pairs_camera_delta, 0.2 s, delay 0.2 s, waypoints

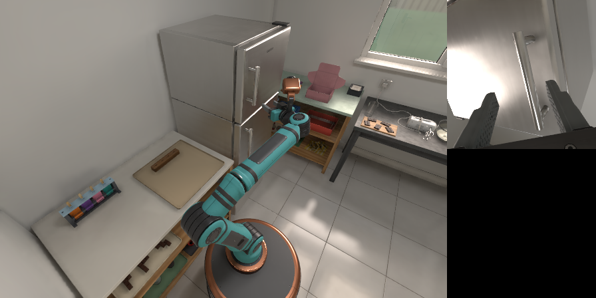R 229 -220 1049, -39 -54 74, -92 27 -29, 56. Base. Camera 1835, 0 -74 -67

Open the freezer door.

position x=-1 y=-1 z=+1 rotation rx=-0.4 ry=+0.0 rz=+0.1 | base forward=+0 left=+0 turn_left=+0.0
